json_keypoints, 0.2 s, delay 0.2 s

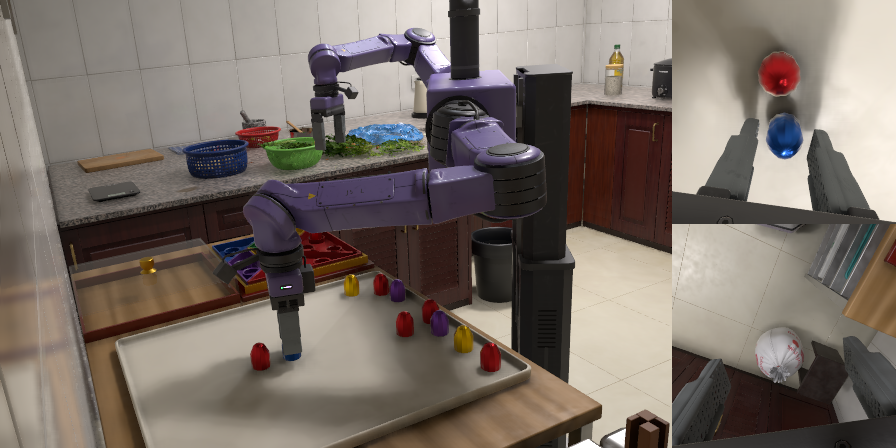R 400 -245 200, 0 0 -100, 36 93 0, 94. L 342 546 39, 0 0 -100, 34 -94 0, 42. Base. Camera 94 1388 502, 18 -93 -31, -98 -16 -8
{"right": {"points": [400.1, -245.3, 320.1, 379.5, -298.2, 200.0, 421.0, -192.0, 200.2]}, "left": {"points": [342.2, 546.4, 159.4, 352.7, 517.0, 39.5, 331.7, 575.1, 39.4]}, "base": [0.0, 0.0, 0.000]}

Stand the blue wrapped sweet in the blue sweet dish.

{"right": {"points": [400.1, -245.5, 320.0, 379.5, -298.4, 199.9, 420.9, -192.2, 200.1]}, "left": {"points": [342.1, 546.3, 157.6, 349.8, 524.9, 37.7, 334.6, 567.1, 37.6]}, "base": [-0.1, 0.0, 0.000]}
